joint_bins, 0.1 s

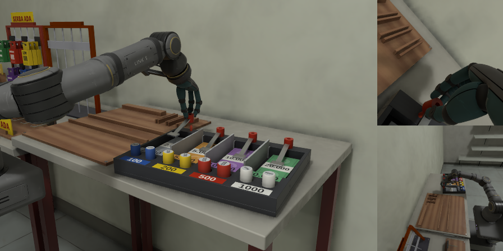R joints 85 82 102 87 -85 66 2, 523 -260 82, -1 -1 -100, 100 1 -1, 13, tips 12 30 106, 18 54 106, 3 56 106. Torso joints 445. Base. Camera -204 -824 324, 76 59 -29, 61 -79 -1

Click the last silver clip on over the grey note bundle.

128 128 128 128 128 128 128 0 128 128 128 128 128 128 128 128 128 128 128 128 128
